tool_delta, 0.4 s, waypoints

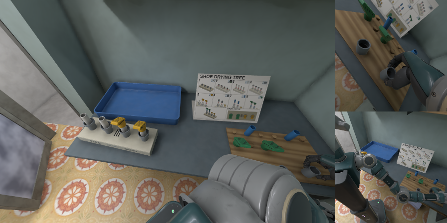R 665 596 167, 0 100 1, -28 -1 96, 34, tips 15 20 124, 24 68 125, 6 70 126, -10 40 61, -21 40 55. Base. Head -37 48. Camera 1476, 0 75 67, 100 0 0

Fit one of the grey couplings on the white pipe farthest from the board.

R507513440500500500486t500509499i500497499m500495499r500500497l500500497 B500500500
